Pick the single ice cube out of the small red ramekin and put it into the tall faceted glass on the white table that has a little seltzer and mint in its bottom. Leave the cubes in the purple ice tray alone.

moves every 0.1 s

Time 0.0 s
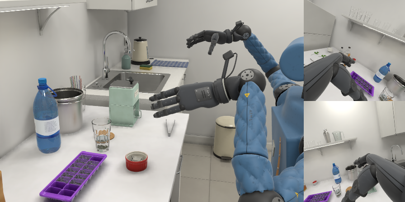C520 R554559601435554447426468559096t517487622i529606624m506607625r482607621e657596631 L515573456453549573585503553096t517513622i529394624m506393625r482393621e556603377

R501499499 L501499499
Rm500498500
Rm500481499r501490501
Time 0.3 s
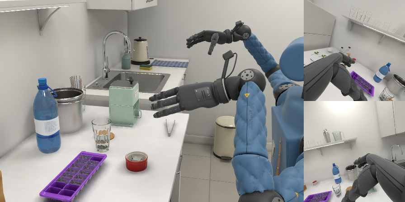C520 R554559601435554447426469559096t517487622i529606624m506607625r482607621e657596631 L515573456453549573585503553096t517513622i529394624m506393625r482393621e556603377

Rm500456486r504458495
Ri500499500m500444464r505436468
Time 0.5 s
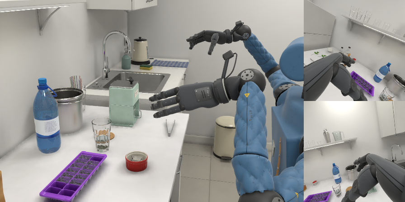C520 R554559601435554447426469559087t517487622i529606624m506576619r484581621e657596631 L515573456453549573585503553096t517513622i529394624m506393625r482393621e556603377

Rm500456457r504446448
Rm500479467r501474452
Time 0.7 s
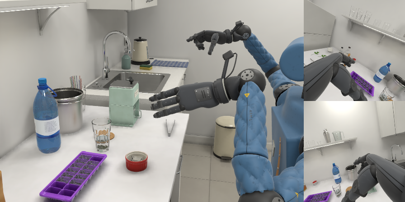C520 R554559601435554447426469559072t517487622i529605624m506546587r487541583e657596631 L515573456453549573585503553096t517513622i529394624m506393625r482393621e556603377

hold
Rm500498493r500500492
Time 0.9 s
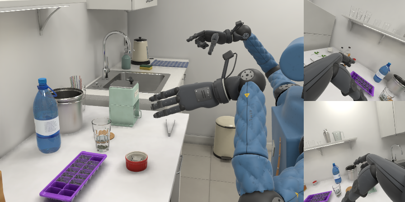C520 R554559601435554447426469559071t517487622i529605624m506544579r487540569e657596631 L515573456453549573585503553096t517513622i529394624m506393625r482393621e556603377

Ri500499501m500500495r500500497
R497500495502498500500t500506502i499489502
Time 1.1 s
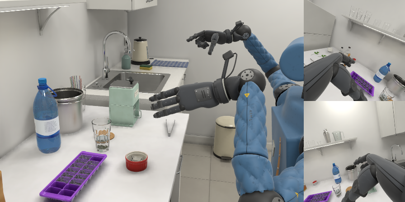C520 R554559601435554447426468559070t517487622i529605624m506544576r487540567e657596631 L515573456453549573585503553096t517513622i529394624m506393625r482393621e556603377

R490503488505494500500t500511502i498483502
R481507479507490500500t500512502i499486501
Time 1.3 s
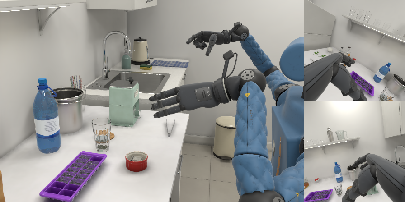C520 R552560599437556446423467555061t517492623i528595626m506544575r487540567e652598632 L515573456453549573585503553096t517513622i529394624m506393625r482393621e556603377

R474510472510488500500t500511500i499490499
R471512469511486500500t500510499i499491499
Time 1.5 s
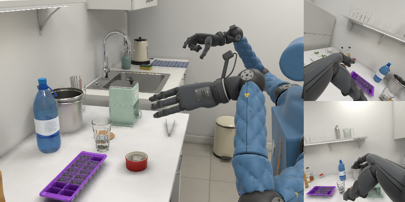C520 R544563591444561444417462542048t517501624i527587625m506544575r487540567e641601633 L514573456453549573585503553096t517513622i529394624m506393625r482393621e556603377

R471513468511485501500t500509500i499490500
R471515468511485501500t500511500i499488500
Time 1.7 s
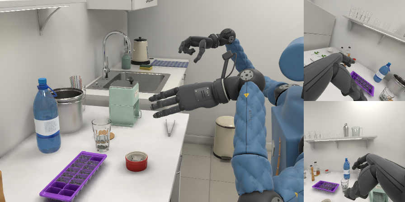C520 R538567584450566444413459528039t517507624i527580625m506544575r487540567e630604632 L514573456453549573585503553096t517513622i529394624m506393625r482393621e556603377

R472516469511486500500t500512500i499488500
R472517469511486500500i499489500
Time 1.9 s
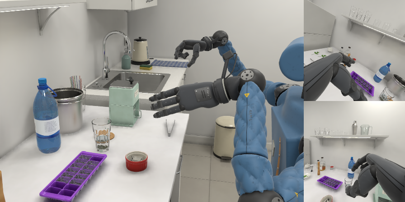C520 R531571577456571444411457515028t517514624i526573625m506544575r487540567e621606629 L515573456453549573585503553096t517513622i529394624m506393625r482393621e556603377

R472518469511485500500t500508500i500495500
R472519470512485500500t500508500i500496500
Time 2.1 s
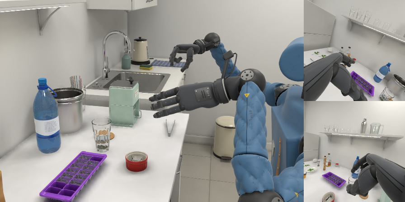C520 R525576571463576446410457500022t517518624i526569625m506544575r487540567e612607626 L514573456453549573585503553096t517513622i529394624m506393625r482393621e556603377

R473521470511486500500t500505500i500499500
R474522471511486501500t500505499i499491498m500500499r500500499e468503482
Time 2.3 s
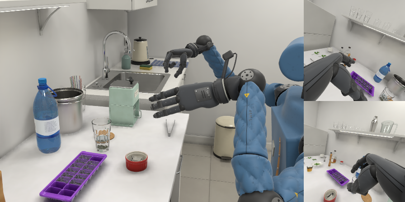C520 R519581564469580449411457487018t517522624i525568625m506544575r487540567e604608622 L514573456453549573585503553096t517513622i529394624m506393625r482393621e556603377

R475522471511486501500t500501500i500499500m500500501r500500501e470501481
R475523471511486500500t500502500i500498500m500500501r500500501
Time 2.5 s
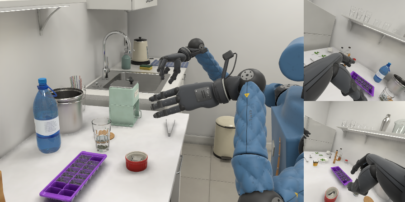C520 R515585559473584452412458476014t517523623i525564624m506544574r487540566e597609618 L514573456453549573585503553096t517513622i529394624m506393625r482393621e556603377

R475525472511486500500t500511498i499492498m500500498r500500499
R476526473511486501500t500502500i500502500m500500499r500500499
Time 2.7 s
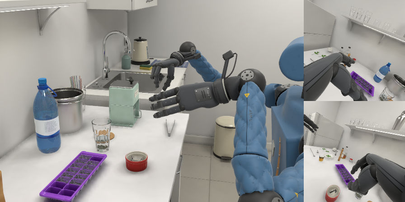C520 R507593552480588458417462460008t517528623i525561624m506544574r487540566e590609613 L514573456453549573585503553096t517513622i529394624m506393625r482393621e556603377

R477527474511486501500m500499500r500500499
R478529474512485500500t500496501m500500501r500500501
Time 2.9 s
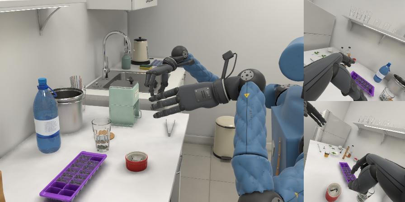C520 R502600546484592464422466447012t517526623i525566624m506543574r487540566e584609607 L514573456453549573585503553096t517513622i529394624m506393625r482393621e556603377

R479530475512485500500m500500501
R480531476511486500500
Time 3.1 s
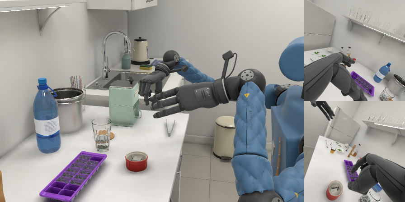C520 R497607541488595471429471436013t517525623i525567625m506544575r487540567e579609600 L514573456453549573585503553096t517513622i529394624m506393625r482393621e556603377

R481532477511486501500
R482534478511486501500
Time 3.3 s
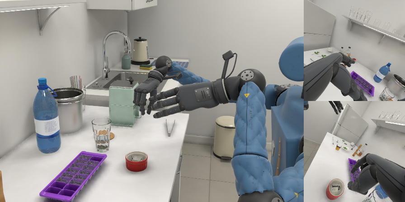C520 R493615536491597478437477426014t517525623i525567625m506544575r487540567e574609594 L514573456453549573585503553096t517513622i529394624m506393625r482393621e556603377

R483535479511486500500
R485536481512486500500
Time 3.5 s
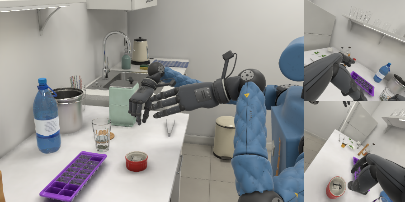C520 R490621532493598483443482420014t517525623i525567625m506544575r487540567e570609586 L514573456453549573585503553096t517513622i529394624m506393625r482393621e556603377

R487538482512486501500
R490537486510487501500
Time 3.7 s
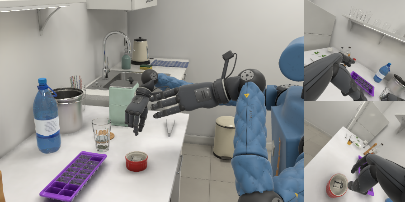C520 R486632527494600493455491411014t517525623i525567625m506544575r487540567e567609578 L514573456453549573585503553096t517513622i529394624m506393625r482393621e556603377

R492533490507490501500
R495526493505494501500
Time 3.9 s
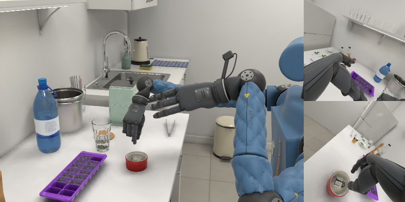C520 R484640526494600498461496408014t517525623i525567625m506544575r487540567e565609572 L514573456453549573585503553096t517513622i529394624m506393625r482393621e556603377

R498518496
R500510499
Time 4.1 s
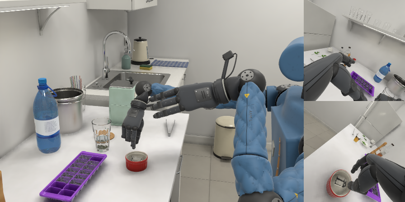C520 R483643525494600499462497407014t517525623i525567625m506544575r487540567e564610569 L514573456453549573585503553096t517513622i529394624m506393625r482393621e556603377

hold
hold
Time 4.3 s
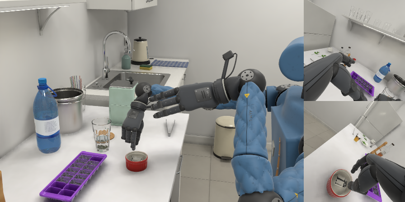C520 R483644525494600499462497408014t517525623i525567625m506544575r487540567e564611569 L514573456453549573585503553096t517513622i529394624m506393625r482393621e556603377

hold
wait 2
R504497501
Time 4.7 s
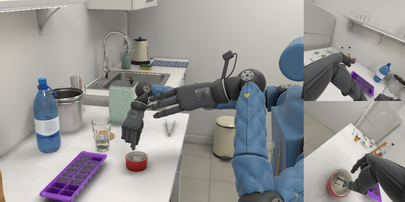C520 R483644525494600499462497408014t517525623i525567625m506544575r487540567e564611569 L514573456453549573585503553096t517513622i529394624m506393625r482393621e556603377

hold
hold
